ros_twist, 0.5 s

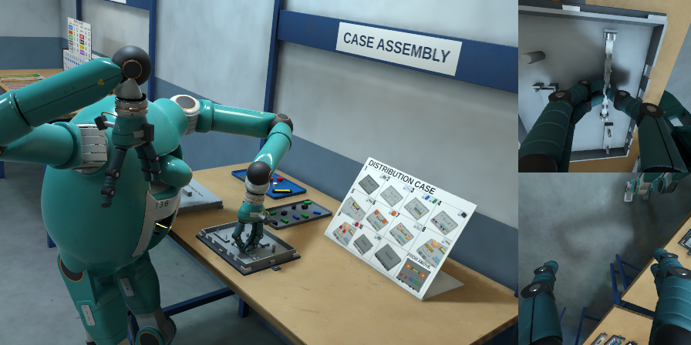R 298 -400 381, 1 0 -100, 0 100 0, 126, tips 0 -75 146, 12 74 147, -12 74 147. L 350 106 30, -6 -10 -99, -49 -86 11, 1, tips 0 10 145, 12 -8 147, -12 -8 147. Base. Camera 856 -1189 780, -33 88 -34, 92 38 9

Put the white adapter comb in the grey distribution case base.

right_twist: {linear: {x: 0.000, y: 0.000, z: 0.000}, angular: {x: 0.00, y: 0.00, z: 0.00}}
right_gripper: {position: 0.126}
right_thumb: {thumb_x: 0.000, thumb_y: 0.000, thumb_z: 0.000}
right_index: {index_x: 0.000, index_y: 0.000, index_z: 0.000}
right_middle: {middle_x: 0.000, middle_y: 0.000, middle_z: 0.000}
left_twist: {linear: {x: 0.000, y: 0.000, z: 0.008}, angular: {x: 0.00, y: 0.00, z: 0.01}}
left_gripper: {position: 0.009}
left_thumb: {thumb_x: 0.000, thumb_y: 0.023, thumb_z: 0.006}
left_index: {index_x: 0.000, index_y: -0.019, index_z: 0.004}
left_middle: {middle_x: 0.000, middle_y: -0.019, middle_z: 0.005}
cmd_vel: {linear: {x: 0.000, y: 0.000}, angular: {z: 0.000}}
